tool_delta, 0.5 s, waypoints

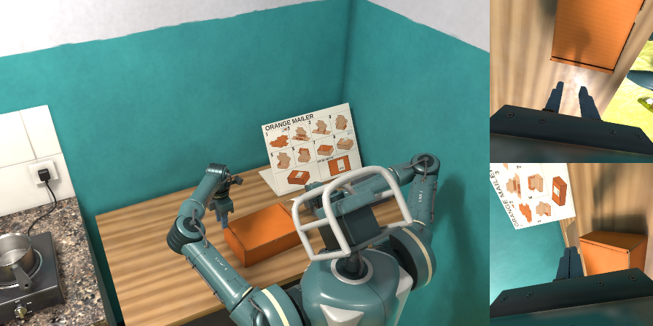R 173 1073 1276, -38 53 76, 24 85 -47, 0. L -114 1095 1185, 1 100 1, 47 0 -88, 30. Base. Camera 1252, -2 58 81, 100 3 0

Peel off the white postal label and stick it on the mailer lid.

R434499504500499499499 L500500500500500500500
